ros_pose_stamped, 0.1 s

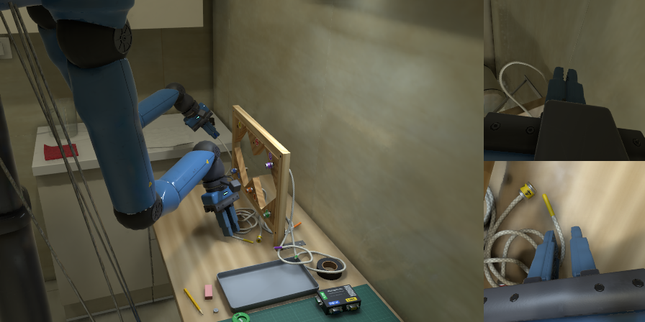R 418 -57 27, 15 -38 -91, -93 -38 0, 20. L 606 425 104, 63 -12 -77, 77 -6 64, 5. Base. Camera -73 -957 731, 45 78 -43, 87 -49 2
right_pose: {position: {x: 0.4182, y: -0.0571, z: 0.0270}, orientation: {x: 0.812, y: -0.546, z: 0.173, w: 0.117}}
right_gripper: {position: 0.0197}
left_pose: {position: {x: 0.6061, y: 0.4248, z: 0.1044}, orientation: {x: 0.698, y: 0.629, z: 0.209, w: 0.271}}
left_gripper: {position: 0.0049}
base: {forward: 0.0000, left: 0.0000, turn_left: 0.000}

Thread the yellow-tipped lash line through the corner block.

right_pose: {position: {x: 0.4178, y: -0.0586, z: 0.0170}, orientation: {x: 0.800, y: -0.563, z: 0.170, w: 0.120}}
left_pose: {position: {x: 0.6133, y: 0.3586, z: 0.0847}, orientation: {x: 0.707, y: 0.631, z: 0.169, w: 0.272}}
left_gripper: {position: 0.0000}
base: {forward: -0.0001, left: -0.0001, turn_left: 0.000}
